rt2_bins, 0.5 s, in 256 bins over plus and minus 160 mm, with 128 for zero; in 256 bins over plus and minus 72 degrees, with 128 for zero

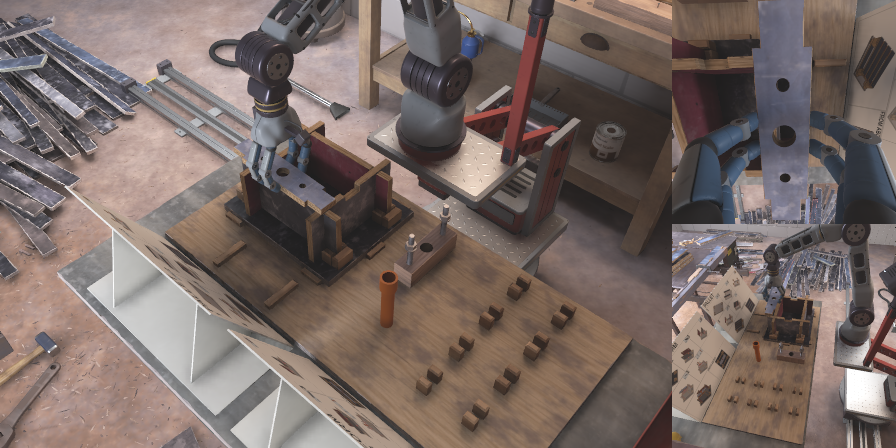R 768 3 1091, 0 7 -100, 100 1 0, 51, tips 18 -33 146, 18 34 146, -18 34 147, -18 -33 146. Camera 1382 783 1984, -48 -49 -73, -70 71 -2

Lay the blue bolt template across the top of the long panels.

0 60 116 112 125 128 128 183 128 128 128 128 128 128 128 128 128 128 128 128
